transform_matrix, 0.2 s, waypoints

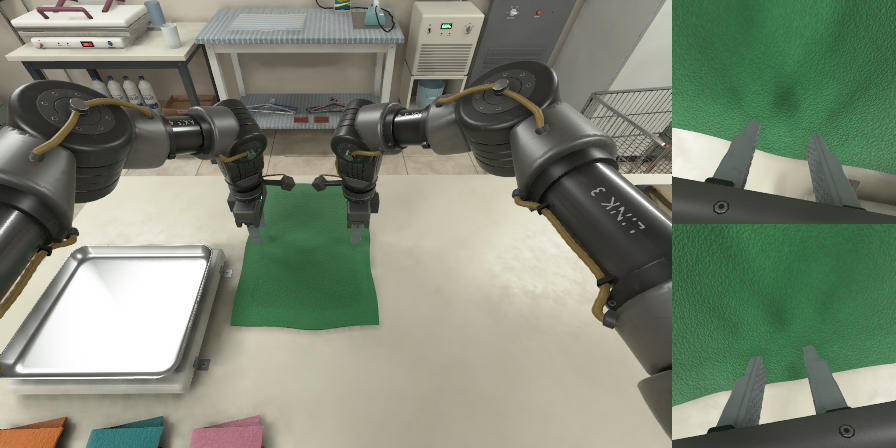R 618 -96 899, -1 0 -100, 100 -10 -1, 35. L 640 133 899, -1 0 -100, -100 10 0, 43. Base. Head -5 48. Camera 129 -7 1475, 67 -6 -74, -9 -100 0
right matrix: 0.100 0.995 -0.006 0.618 0.995 -0.100 -0.001 -0.096 -0.002 -0.005 -1.000 0.899; gripper: 0.035
left matrix: -0.096 -0.995 -0.005 0.640 -0.995 0.096 -0.003 0.133 0.003 0.005 -1.000 0.899; gripper: 0.043
base: 0.000 0.000 0.000
head: -0.087 0.837

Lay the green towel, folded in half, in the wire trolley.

right matrix: 0.100 0.995 -0.007 0.618 0.995 -0.100 -0.001 -0.096 -0.001 -0.007 -1.000 0.898; gripper: 0.075
left matrix: -0.096 -0.995 -0.005 0.640 -0.995 0.096 -0.003 0.133 0.003 0.005 -1.000 0.897; gripper: 0.075
head: -0.088 0.836
